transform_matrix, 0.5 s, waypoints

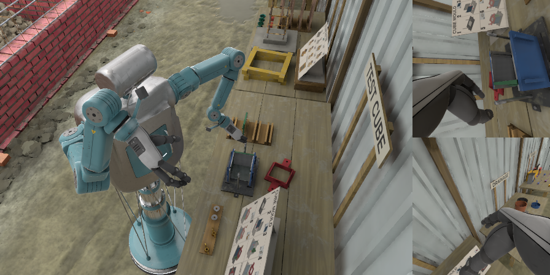R 514 -115 811, 24 72 -65, 85 -48 -22, 96, tips 15 -12 123, 21 106 124, 4 106 125. L 205 489 192, 8 63 -77, -99 12 -1, 18, tips 15 -23 124, 16 -70 126, 7 -43 75. Base. Camera 932 -387 1421, -52 44 -73, 67 74 -2
right matrix: 0.467 0.850 0.244 0.514 0.499 -0.481 0.721 -0.115 0.730 -0.215 -0.649 0.811; gripper: 0.096; thumb: 0.015 -0.012 0.123; index: 0.021 0.106 0.124; middle: 0.004 0.106 0.125
left matrix: -0.085 -0.993 0.084 0.205 -0.769 0.119 0.629 0.489 -0.634 -0.011 -0.773 0.192; gripper: 0.018; thumb: 0.015 -0.023 0.124; index: 0.016 -0.070 0.126; middle: 0.007 -0.043 0.075
base: 0.000 0.000 0.000

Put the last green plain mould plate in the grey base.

right matrix: 0.467 0.850 0.244 0.514 0.499 -0.482 0.721 -0.115 0.730 -0.215 -0.649 0.811
left matrix: 0.344 -0.893 -0.290 0.090 -0.688 -0.450 0.569 0.629 -0.638 0.004 -0.770 0.171; thumb: 0.015 -0.024 0.125
